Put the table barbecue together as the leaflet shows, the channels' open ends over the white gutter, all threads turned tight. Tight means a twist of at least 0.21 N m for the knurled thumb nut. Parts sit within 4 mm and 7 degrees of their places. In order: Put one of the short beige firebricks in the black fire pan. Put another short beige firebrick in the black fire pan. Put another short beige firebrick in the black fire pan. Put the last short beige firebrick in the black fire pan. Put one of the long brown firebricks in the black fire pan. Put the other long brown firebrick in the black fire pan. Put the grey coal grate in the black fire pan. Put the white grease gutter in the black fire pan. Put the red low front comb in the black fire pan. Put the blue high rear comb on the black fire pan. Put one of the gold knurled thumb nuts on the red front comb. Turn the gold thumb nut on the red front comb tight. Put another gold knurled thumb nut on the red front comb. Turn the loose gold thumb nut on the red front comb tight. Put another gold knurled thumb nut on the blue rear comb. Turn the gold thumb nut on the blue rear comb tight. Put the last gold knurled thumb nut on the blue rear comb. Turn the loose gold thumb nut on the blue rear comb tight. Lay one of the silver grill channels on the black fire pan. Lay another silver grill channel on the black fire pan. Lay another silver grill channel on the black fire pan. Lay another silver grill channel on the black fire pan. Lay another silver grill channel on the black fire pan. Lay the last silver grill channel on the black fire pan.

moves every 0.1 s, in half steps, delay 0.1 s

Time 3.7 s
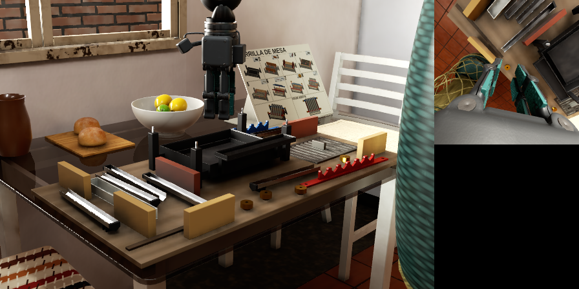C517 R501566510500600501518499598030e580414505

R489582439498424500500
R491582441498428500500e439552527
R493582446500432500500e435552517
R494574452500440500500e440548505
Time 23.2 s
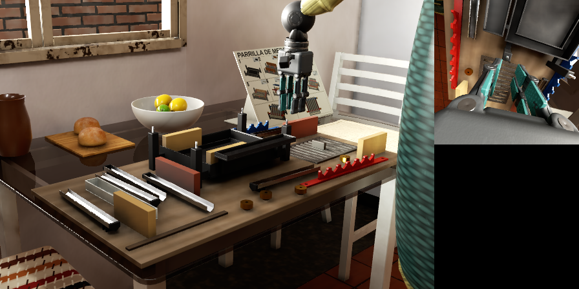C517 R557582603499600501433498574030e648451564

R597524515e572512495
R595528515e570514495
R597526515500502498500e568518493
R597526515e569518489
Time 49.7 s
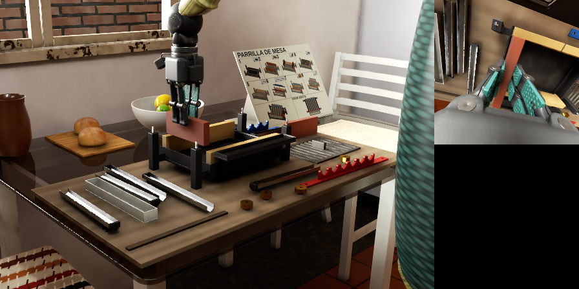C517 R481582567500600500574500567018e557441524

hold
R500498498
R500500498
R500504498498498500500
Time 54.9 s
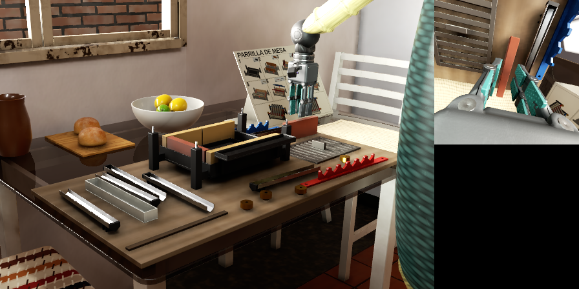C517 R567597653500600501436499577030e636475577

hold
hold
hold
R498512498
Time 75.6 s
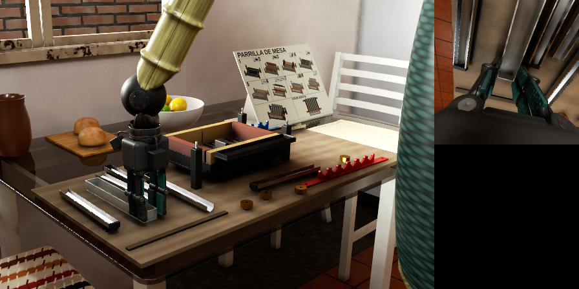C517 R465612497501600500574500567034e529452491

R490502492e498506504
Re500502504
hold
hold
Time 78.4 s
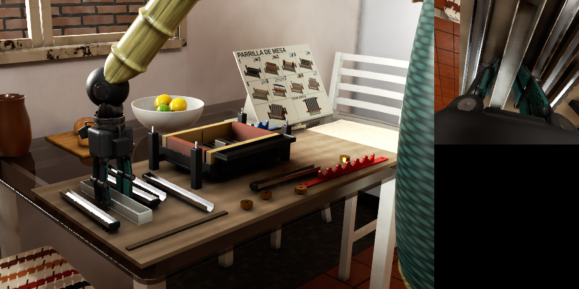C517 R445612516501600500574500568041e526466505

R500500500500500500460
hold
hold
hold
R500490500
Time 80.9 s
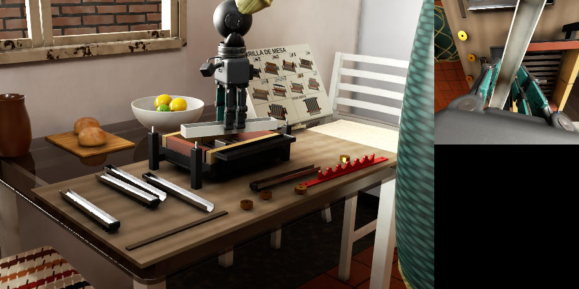C517 R511580553500600501456499590034e597437548

R557532531500470498500e546526534
R535540522502480500500
R521534513502486500500
R514518505
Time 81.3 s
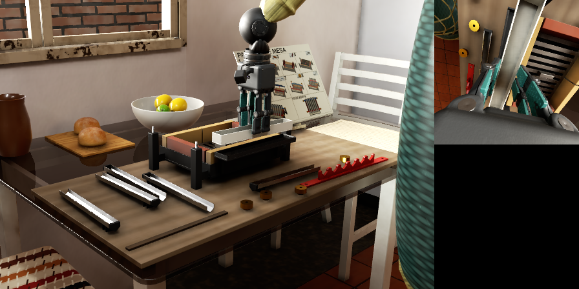C517 R524585561500600501435499576034e610442556

R506506500500498500500
hold
hold
hold
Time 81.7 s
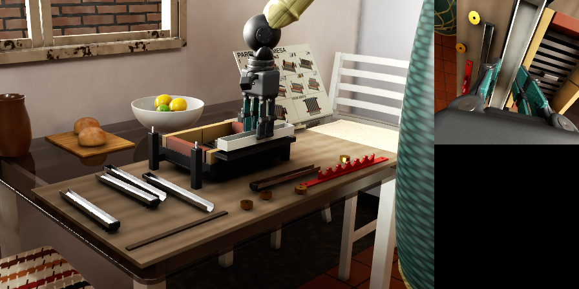C517 R526588562500600501433499574034e610443557

hold
R498496498
hold
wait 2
R500502500
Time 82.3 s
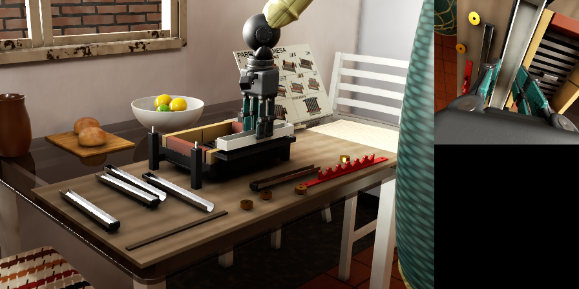C517 R526588562500600501433499574034e610443557

R500508498500498498500
R500514498
R500516500
R500514500
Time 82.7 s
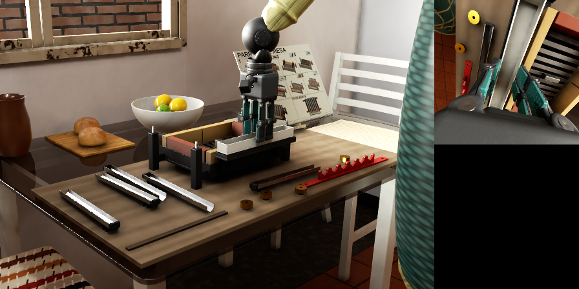C517 R526590562501600501432500574034e608444557

R500510498
hold
hold
hold
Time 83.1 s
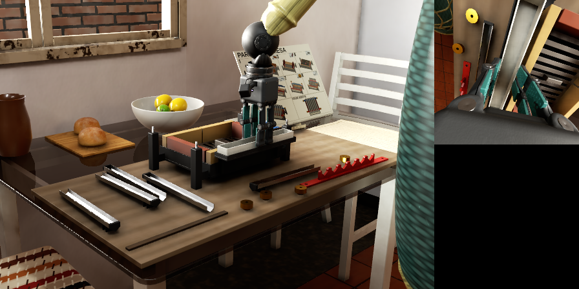C517 R526592562501600501432500574034e607445558

R500500500500500500510
R500500500500500500506
hold
hold
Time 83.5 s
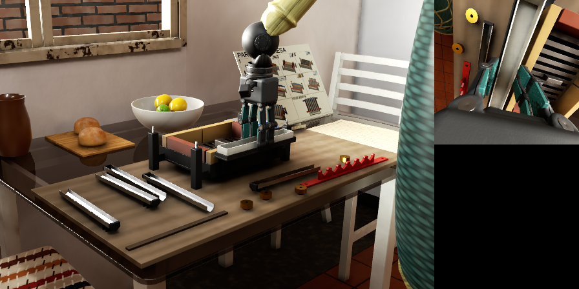C517 R526592562501600501432500574040e606445558

R500484498
R500456498
R520452503e548482496
R552474510
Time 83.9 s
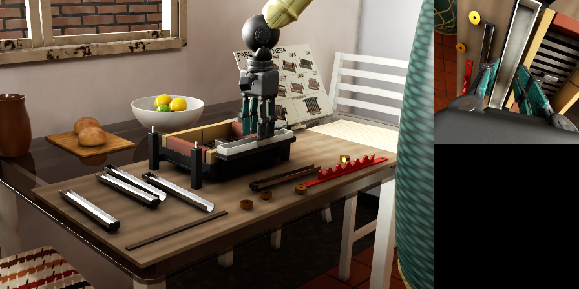C517 R526586562501600501432499574040e609443557

R581498518500502500500
R597504521500504500500
R601502521e592496504
R603502519500502500500
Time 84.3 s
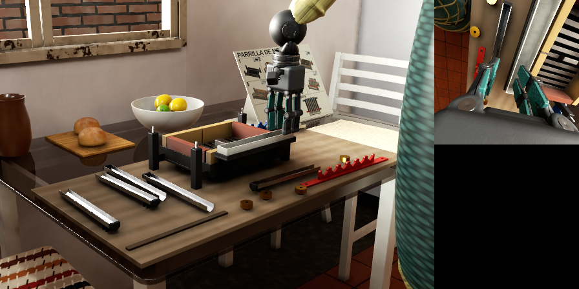C517 R547585566500600501434499575040e630441557

R601516521500504500500
R593538520
R587552518500502498500e546520510
R587558516500502498500e541524512
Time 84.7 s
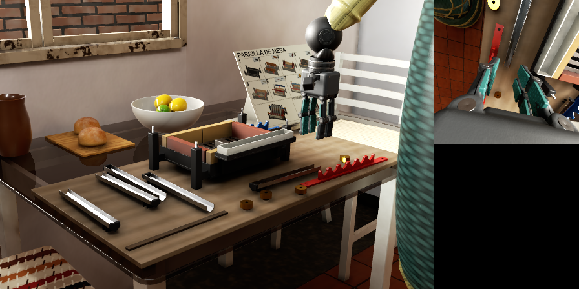C517 R565591570499600501435499576040e643441558

R583554516e536520510
R571544513500502498500e530516507
R554532511e520512505
R538524508e512508503
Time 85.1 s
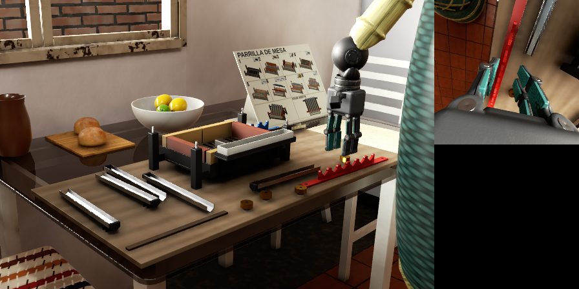C517 R582602574500600501436500577040e652446560

R522514505e504504502
hold
hold
hold
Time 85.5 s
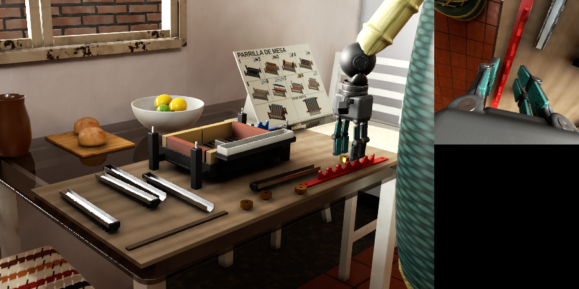C517 R586604575500600501436500577040e654448561

R500514500502502500480
R500530500
R500536500e477520517
R500532500
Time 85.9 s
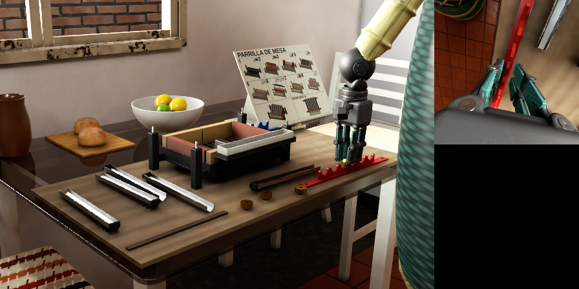C517 R586609575501600502437499577020e650449562

R500524498
R498516498
R498508498
hold
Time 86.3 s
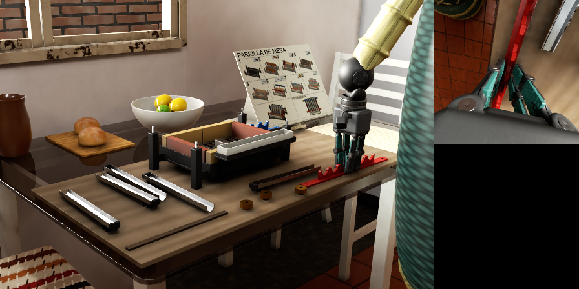C517 R586614575501600502437499577020e647452565

hold
R500498500500500500480
hold
hold
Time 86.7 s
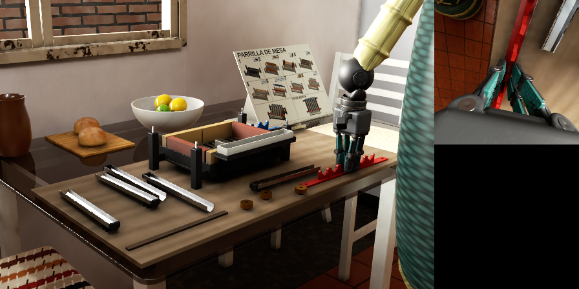C517 R586614575501600502437499577007e647452565

hold
R500496498
R500484498
R496468498
R474454497e515482485
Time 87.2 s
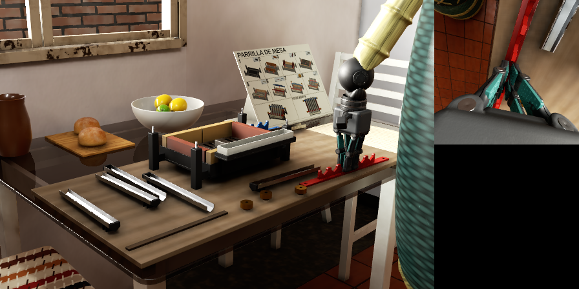C517 R586613575500600502437499577006e647451564

R448442494e501482486
R428436495500498500500
R420432494
R418432492500498500500
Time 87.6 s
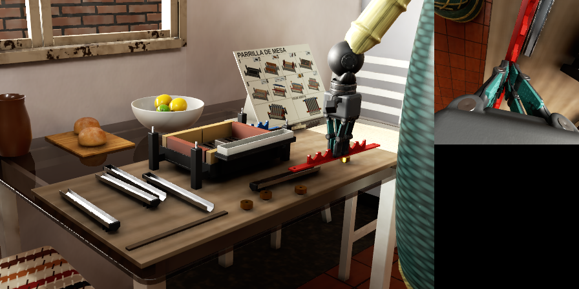C517 R575600574501600502436499577006e645446560

R416432492e474484491
R414440494500498502500e470490495
R412450494500498502500e458492496
R404464493
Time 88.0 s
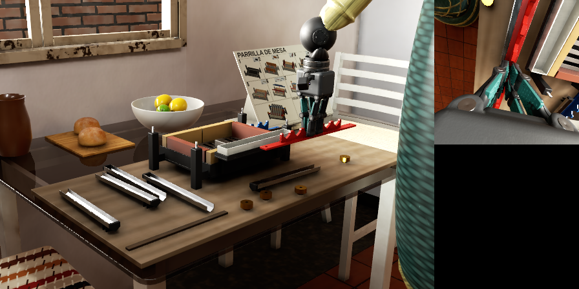C517 R556587573501600502435499576006e637442559

R398478493500496500500
R396484491
R400488491500498502500
R410490494500498502500
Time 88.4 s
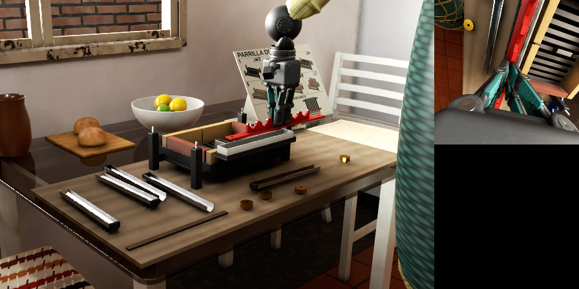C517 R537583571501600501434500575006e624442559

R424494494500498502500e444516503
R446500495
R466504496
R484500499
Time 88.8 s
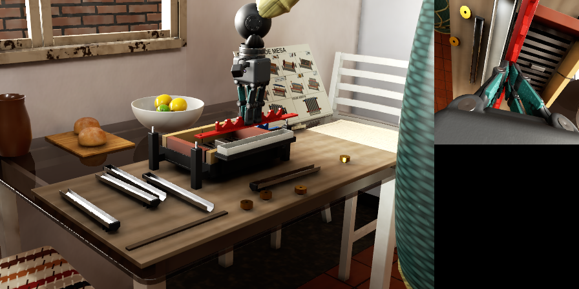C517 R520583570501600501433500574006e611445559

hold
hold
hold
hold
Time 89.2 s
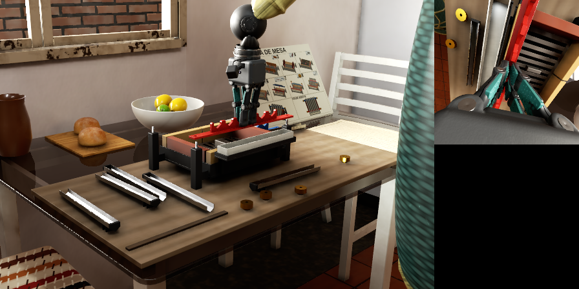C517 R518583570500600501433499574006e609446559

hold
R500498498500498500500
hold
R500500500500498498500
R500502500
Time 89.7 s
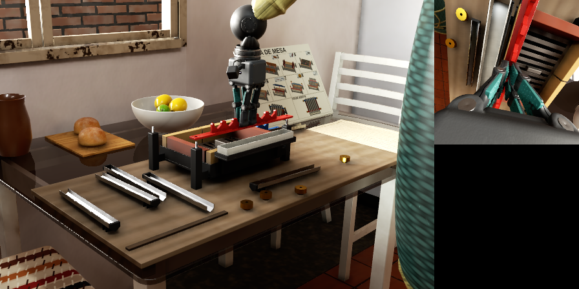C517 R518583570500600501432499574006e608446559

R500508498
R500514498
R500516500
R500516500
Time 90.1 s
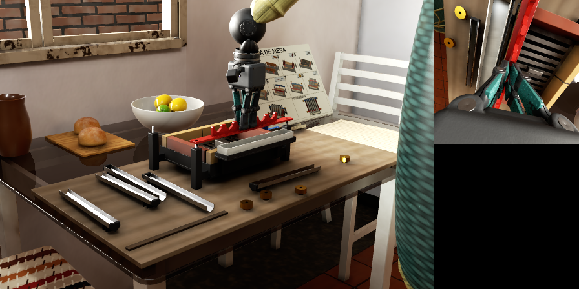C517 R519586570501600501432500573006e607447559

R500510498
R500506498
hold
hold
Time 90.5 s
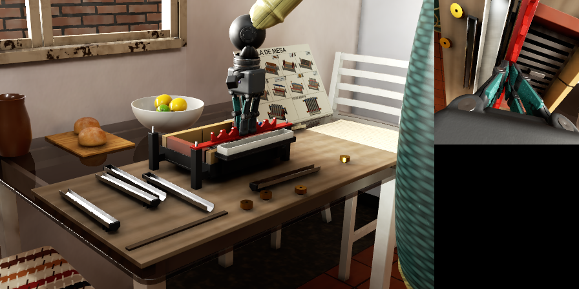C517 R518589570501600501432500573006e606448560

R500502498500500500514
hold
hold
R500500500
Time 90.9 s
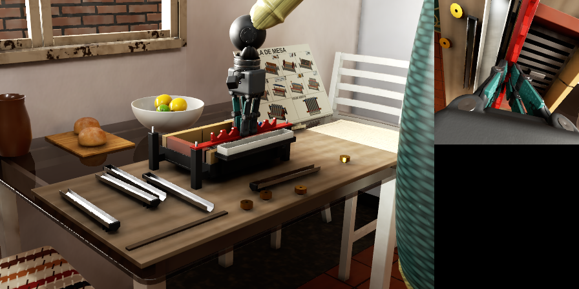C517 R519589570501600501432500573019e605448560

R500486500
R500460500
R500440508e532482494
R501440526e538490500
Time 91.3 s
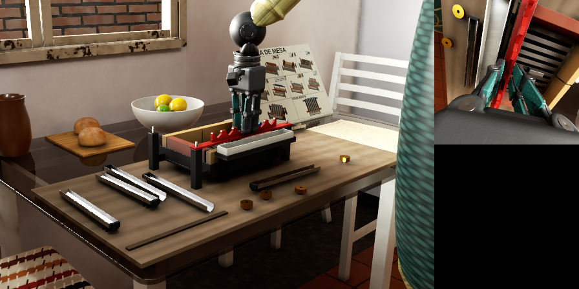C517 R519585570501600501432500573020e607447559

R501458554e532504510
R502484582e523522521
R503502600e515536529
R503508604e509540528
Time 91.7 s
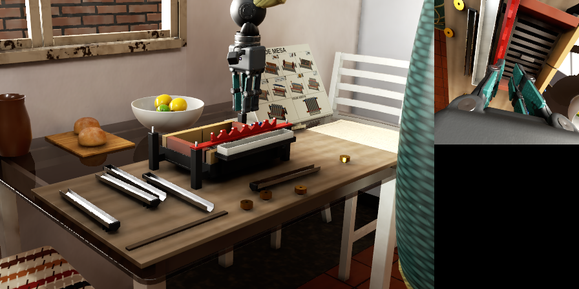C517 R519576581501600501432500573020e614447561

R503508602e505540526
R503508602502502500500e503542526
R503508602
R503508602
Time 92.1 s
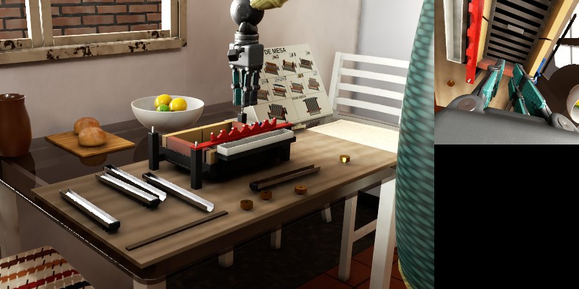C517 R520578606501600501433500574020e615459569

R503508602
R503508602
R503508602
R503508604502500502500
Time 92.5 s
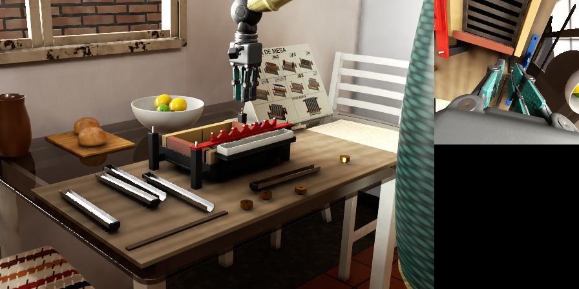C517 R521580626501600500433500574020e613466572

R502528588
R501562560e477564521
R498582536
R499580524
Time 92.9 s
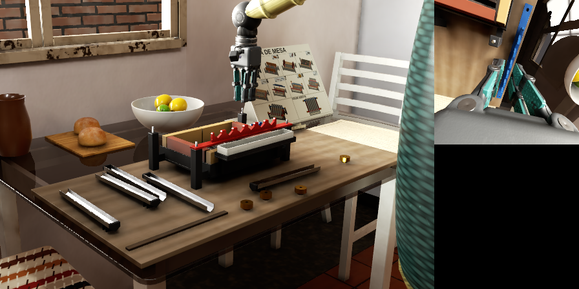C517 R521589646500600500433500574020e607483578

R499562514
R500544506
R500524502
R500510500
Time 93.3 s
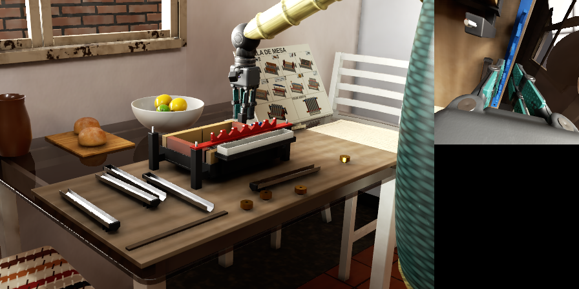C517 R521601649500600501433500574020e604488579

hold
R498498498
hold
hold
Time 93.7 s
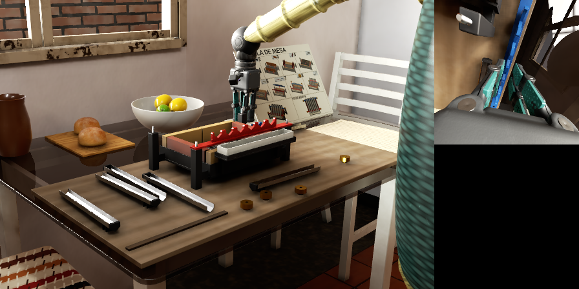C517 R521602649500600501433499574020e603489579

R500510498
R498520498
R498528498
R500532498
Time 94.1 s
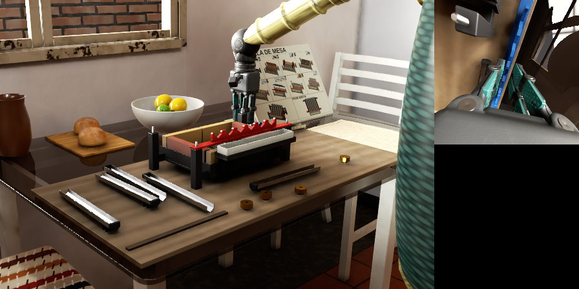C517 R521604649500600501433499574020e603490579

R500530498
R500524500
R500516500
R500510498
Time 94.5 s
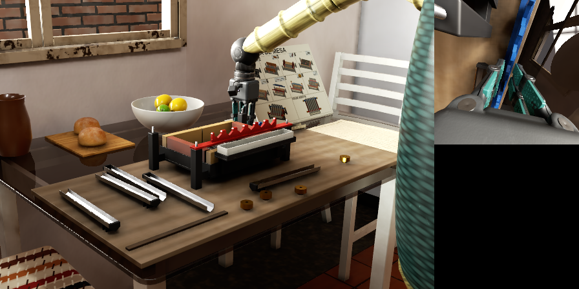C517 R521612649500600501433499574020e601495580

R498504498
hold
hold
hold
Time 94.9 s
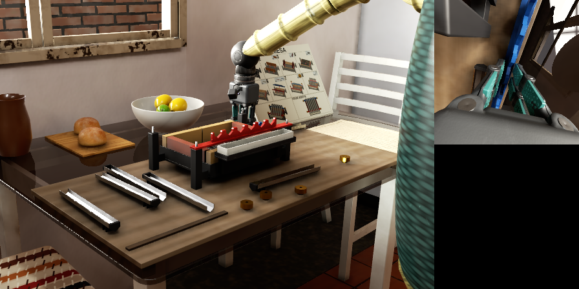C517 R521613649500600501433499574020e601495580

R500498500500502500480
hold
R500498498
hold
hold
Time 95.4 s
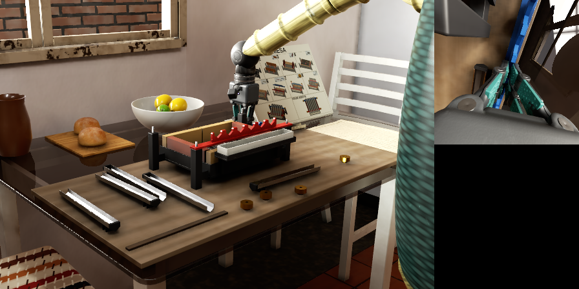C517 R521613649500600501433499574006e601495580

hold
R500490498
R500476498
R496452494e512474497
R489432483e514462493
R481414471e511448488
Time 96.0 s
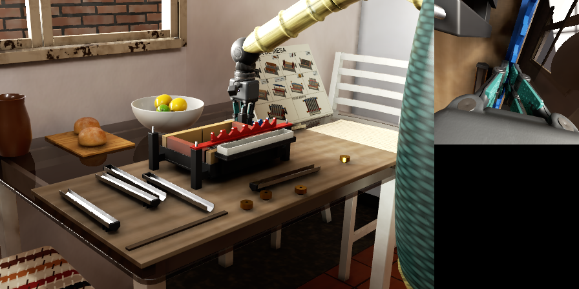C517 R521609649500600501433499574006e602492579

R478406465e511440484
R474408459
R468416450
R461432440
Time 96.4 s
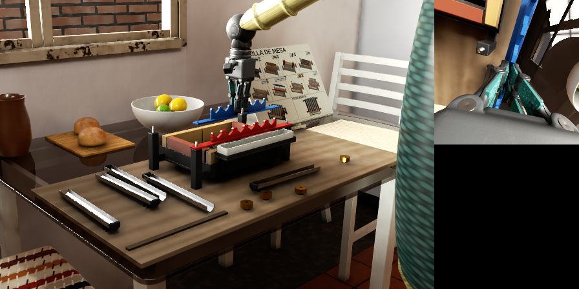C517 R516589641500600501433499575006e604477575

R451454428500498500500
R448476419e475468481
R446490415e471478483
R446494415e467480482
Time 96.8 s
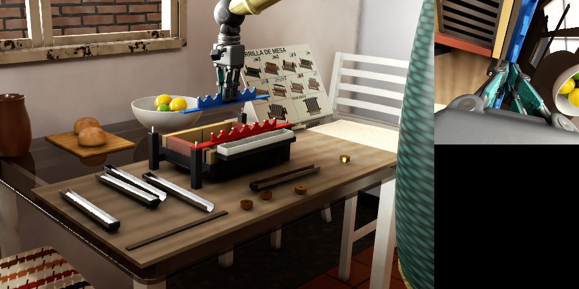C517 R505581625500600502433499574006e599469570

R446494415
R448494421
R455494430
R465496446
